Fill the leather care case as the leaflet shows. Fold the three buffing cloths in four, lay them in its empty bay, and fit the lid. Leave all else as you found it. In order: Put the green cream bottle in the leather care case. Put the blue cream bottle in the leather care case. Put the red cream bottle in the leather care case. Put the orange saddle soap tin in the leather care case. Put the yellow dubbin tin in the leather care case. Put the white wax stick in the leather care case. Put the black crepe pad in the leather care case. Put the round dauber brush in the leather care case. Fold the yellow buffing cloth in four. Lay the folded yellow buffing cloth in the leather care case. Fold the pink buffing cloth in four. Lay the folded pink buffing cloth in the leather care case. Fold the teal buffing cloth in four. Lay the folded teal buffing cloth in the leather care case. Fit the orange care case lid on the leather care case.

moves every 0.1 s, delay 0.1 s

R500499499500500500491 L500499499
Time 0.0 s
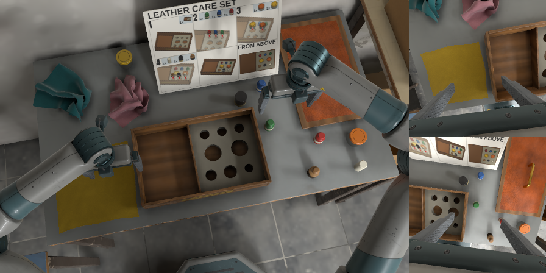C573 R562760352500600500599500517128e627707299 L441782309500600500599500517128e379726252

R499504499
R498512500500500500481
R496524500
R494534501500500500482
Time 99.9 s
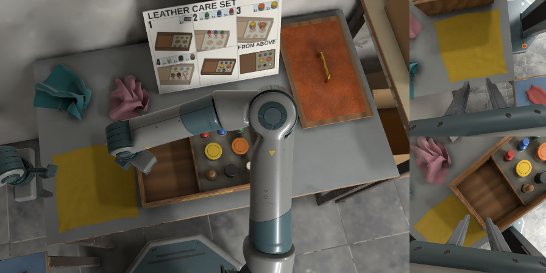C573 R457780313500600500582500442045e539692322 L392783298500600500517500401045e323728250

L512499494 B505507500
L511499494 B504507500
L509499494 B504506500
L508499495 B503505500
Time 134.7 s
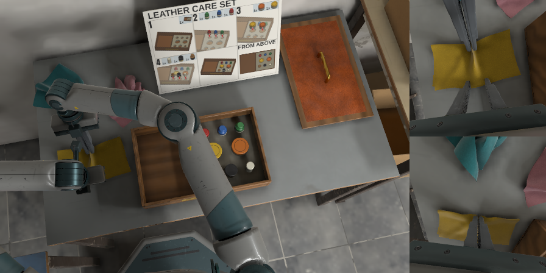C573 R412811332507594467598500521003e489739330 L417812308497599514598500520040e340721283

R502488499 L500486503
R501484499 L500483506
R501484499 L500484507
R501488499 L500487507
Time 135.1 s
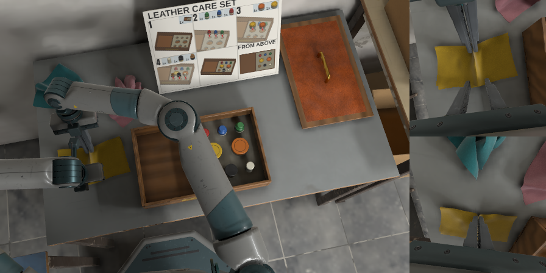C573 R412807332507594467598500521003e490737330 L417807309498599514598500520040e339718281

R501493499
hold
R501498499
hold
L501499499
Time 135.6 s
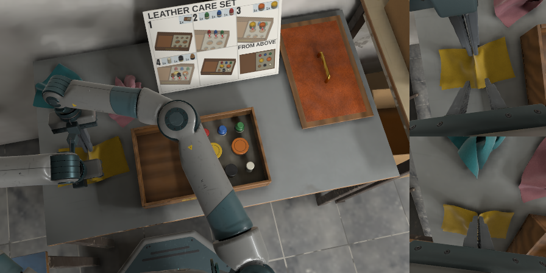C573 R412806332507594467598500521003e490736330 L417805311498599514598500520040e339717281

hold
L501498501500500500514
L500497505
L500497507
L500497505
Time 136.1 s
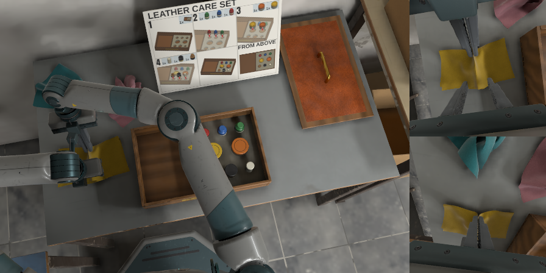C573 R412806332507594467598500521003e490736330 L416805312498599513598500520054e339717281

hold
hold
L501499499
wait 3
L500510500
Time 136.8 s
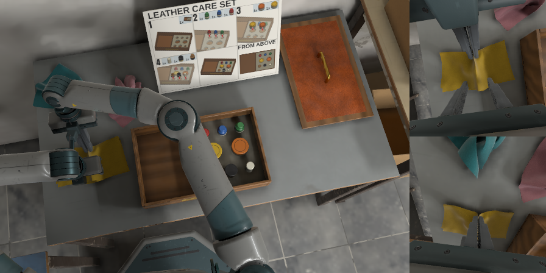C573 R412806332507594467598500521003e490736330 L416805313498599513598500520054e339717281

L500519501
L500521501
L500516500
L500510499e502505503
